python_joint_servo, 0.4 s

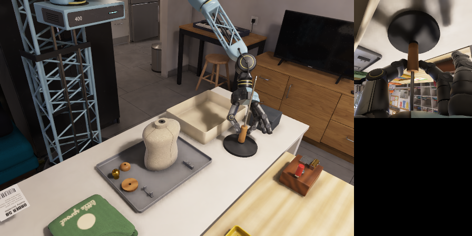R joints -40 85 -42 66 12 32 -8, 935 140 92, 32 -49 -81, 84 54 0, 20, tips 0 -23 175, 30 99 175, 0 20 177, -30 97 176. Torso joints 753. Camera 1141 -762 717, -43 71 -55, 84 54 4
arm.servo_j([-0.691, 1.482, -0.732, 1.145, 0.213, 0.558, -0.135])
arm.gripper.move(0.020)
arm.move_thumb(0.000, -0.023, 0.175)
arm.move_index(0.030, 0.099, 0.175)
arm.move_middle(0.000, 0.020, 0.177)
arm.move_ring(-0.030, 0.097, 0.176)
torso.move(0.753)

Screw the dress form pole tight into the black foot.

arm.servo_j([-0.693, 1.482, -0.733, 1.144, 0.211, 0.564, -0.128])
arm.gripper.move(0.005)
arm.move_thumb(0.000, 0.004, 0.163)
arm.move_index(0.030, 0.095, 0.176)
arm.move_middle(0.000, -0.020, 0.156)
